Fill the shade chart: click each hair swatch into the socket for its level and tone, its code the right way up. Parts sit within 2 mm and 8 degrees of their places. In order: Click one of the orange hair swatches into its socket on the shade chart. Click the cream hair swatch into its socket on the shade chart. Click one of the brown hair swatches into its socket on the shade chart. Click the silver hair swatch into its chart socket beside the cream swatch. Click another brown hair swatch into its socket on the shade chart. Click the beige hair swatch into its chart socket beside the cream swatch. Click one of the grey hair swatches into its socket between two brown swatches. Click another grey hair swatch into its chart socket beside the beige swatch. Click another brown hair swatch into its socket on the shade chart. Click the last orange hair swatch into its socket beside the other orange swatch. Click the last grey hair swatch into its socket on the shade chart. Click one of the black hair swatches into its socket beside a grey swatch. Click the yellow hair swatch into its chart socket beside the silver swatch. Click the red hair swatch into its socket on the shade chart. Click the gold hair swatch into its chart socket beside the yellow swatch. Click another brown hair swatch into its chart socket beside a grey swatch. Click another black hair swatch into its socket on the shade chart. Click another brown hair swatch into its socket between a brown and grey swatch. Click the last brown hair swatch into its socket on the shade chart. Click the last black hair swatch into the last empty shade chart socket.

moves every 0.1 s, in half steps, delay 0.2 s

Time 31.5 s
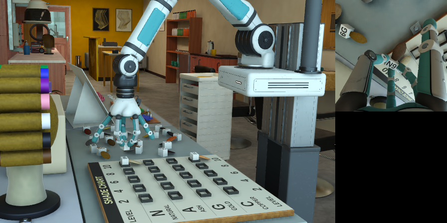C511 R470588575500600501522501403025t500479645i599468640m513518646r489515645l405469643e525445607

R528500385498520499500t500525484i497501502m485478484r513484488l501500500
R527502387499518502500l501500500
R525508396499518502500i499500500r512484488l501500500
R522514413498514499500t500524484i500500499l502501501
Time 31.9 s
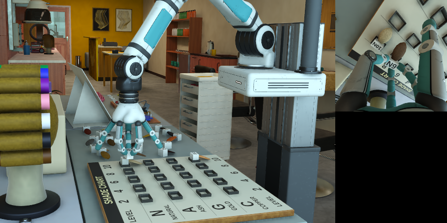C511 R475588549500600501508501400024t500480645i597469642m513518646r489515645l407470644e529451594

R516520437498510499500i499500500m486478484r512485489l503501501
R510520465497506500500t500522486i496501502m487480485r510487490
R505516484497504500500t500516491i494502503m490483489r507491494l503501501
R502510497
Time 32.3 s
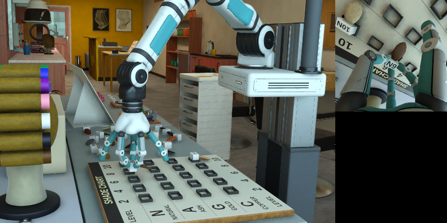C511 R479593534500600500499500400024t500480645i595469643m513518646r489515645l411471645e530458586

R502504501t500517490i496501502m489483488r508490493
Ri497501501m489482488
hold
hold
R506498499500502500500
